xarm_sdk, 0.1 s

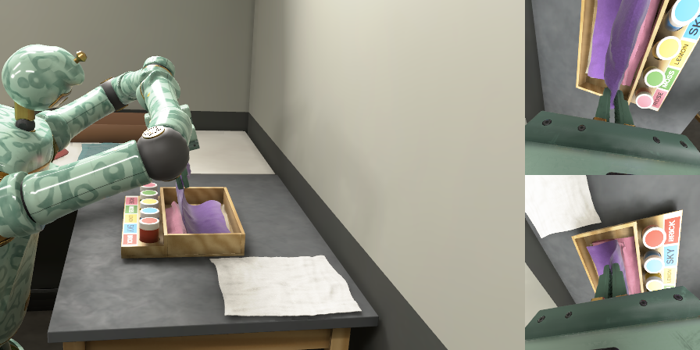R 501 32 155, 27 0 -96, -96 1 -27, 3. L 502 228 161, 25 -1 -97, -97 1 -25, 9. Base. Camera 402 -1280 585, 20 94 -29, 98 -19 6
right.set_servo_cartesian([500.6, 31.8, 155.3, -164.5, 0.1, -90.3])
right.set_gripper_position(22)
left.set_servo_cartesian([502.0, 228.3, 160.9, -165.2, -0.3, -90.4])
left.set_gripper_position(70)
base.move(0.0, 0.0, 0.0)

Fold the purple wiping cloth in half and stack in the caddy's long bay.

right.set_servo_cartesian([489.9, 31.6, 143.9, -168.1, 0.0, -90.3])
right.set_gripper_position(36)
left.set_servo_cartesian([491.2, 228.1, 149.3, -168.3, -0.4, -90.4])
left.set_gripper_position(34)
base.move(0.0, 0.1, 0.0)
